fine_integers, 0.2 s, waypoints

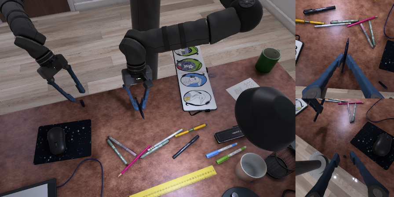R 518 -199 85, 20 47 -86, 92 -40 0, 36. L 532 58 79, 27 7 -96, 42 -91 6, 8. Camera 979 165 772, -57 -9 -82, -15 99 -1
51801,-19880,8460,-23258,-15188,-6314,3561,53189,5797,7884,-30315,-6755,-4379,797

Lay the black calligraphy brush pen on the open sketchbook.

51587,-19487,8094,-23014,-15366,-6388,3561,53382,6208,7897,-30445,-6203,-4528,6
